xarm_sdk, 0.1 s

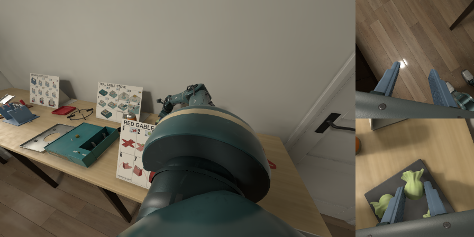R 366 -742 57, 44 -5 -89, -11 -99 1, 33. L 461 250 119, 36 -17 -92, -71 -69 -15, 50. Base. Head -74 35. Camera 53 -85 587, 22 -78 -58, -96 -27 0
right.set_servo_cartesian([366.1, -742.4, 56.6, 179.6, -26.6, -5.9])
right.set_gripper_position(256)
left.set_servo_cartesian([460.9, 249.7, 118.7, -170.4, -21.5, -49.5])
left.set_gripper_position(388)
base.move(0.0, 0.0, 0.0)
head.move(-74.4, 35.5)

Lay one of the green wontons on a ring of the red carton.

right.set_servo_cartesian([345.2, -739.7, 80.8, 181.4, -24.2, -14.2])
right.set_gripper_position(247)
left.set_servo_cartesian([460.6, 249.9, 118.7, -170.4, -21.5, -49.5])
base.move(-0.3, 0.1, 0.0)
